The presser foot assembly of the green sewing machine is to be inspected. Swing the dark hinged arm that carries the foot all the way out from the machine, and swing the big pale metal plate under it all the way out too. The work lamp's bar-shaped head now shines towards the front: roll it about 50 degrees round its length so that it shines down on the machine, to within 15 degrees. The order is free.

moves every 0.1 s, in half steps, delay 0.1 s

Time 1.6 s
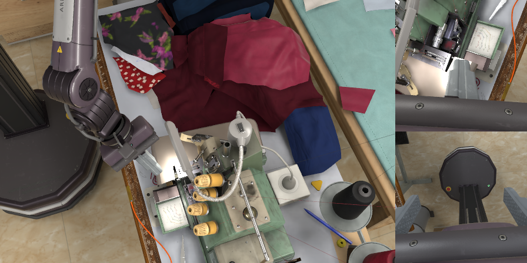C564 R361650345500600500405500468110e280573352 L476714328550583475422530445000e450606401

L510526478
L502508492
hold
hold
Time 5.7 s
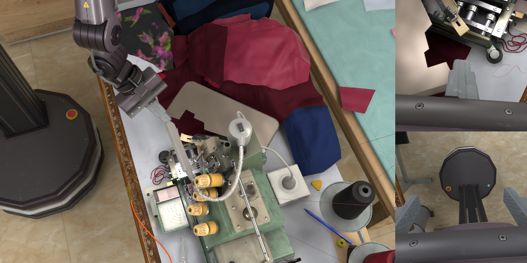C564 R360649345500600500405500468110e279572352 L479723364552582476426529439000e448600421

R502500502 L534488482496518528500
L534486484494520528500
L530484484494520530500
L530482482496518530500
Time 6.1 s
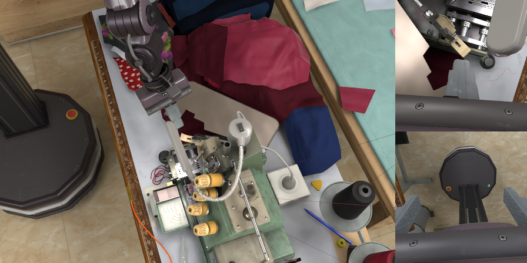C564 R361650345500600500405500468110e280573352 L487720359525591466413506452000e446599426

L534482472496518528500e520528488
L538482464496518528500e526534476
L534482466496514522500e526534474
L524484474496510516500e520528478
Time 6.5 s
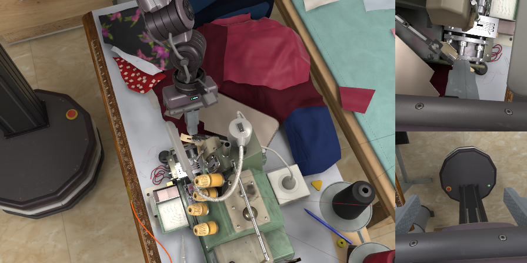C564 R361649345500600500405500468110e279573352 L496716352501592462408486464000e450604424

L510490486
R494498502 L500494496
L496496500500500500500
hold
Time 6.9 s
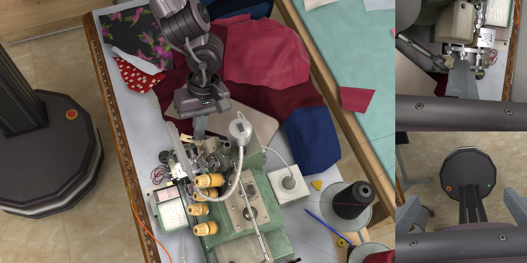C564 R361649345500600500405500468110e279572352 L498715349495592461408481467000e452607422

hold
hold
hold
L496516496
